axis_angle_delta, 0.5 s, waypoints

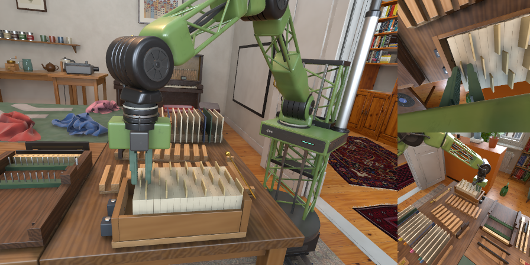R 1049 127 93, 0 0 -100, -85 53 0, 16. Base. Camera 1241 493 346, -65 -69 -31, -74 67 7

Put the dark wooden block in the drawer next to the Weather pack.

position: -1.5 -4.5 2.5; rotation: 0.26 0.10 -0.96 0.7; gripper: 2.6
